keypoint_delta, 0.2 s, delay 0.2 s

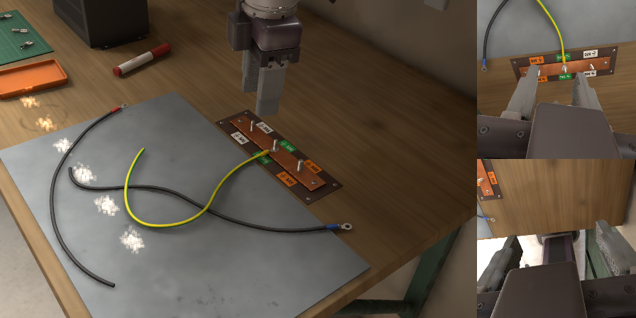R 295 247 643, 0 100 0, 76 0 65, 94. L 44 372 571, -2 100 4, -32 -4 95, 44. Camera 508, 3 65 76, 100 -4 0

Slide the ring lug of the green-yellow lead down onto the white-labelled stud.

R500500500 L518562528476499493510502511
